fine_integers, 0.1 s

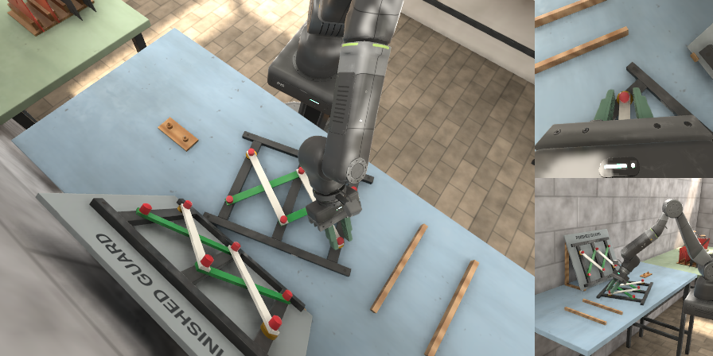R 564 313 893, 32 58 -75, 87 -49 0, 30. Camera 794 208 1564, -37 -17 -91, -52 85 5
56435,31300,89313,-22770,-13366,-8670,2975

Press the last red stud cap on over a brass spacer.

56363,31119,91211,-22775,-13395,-8678,6975
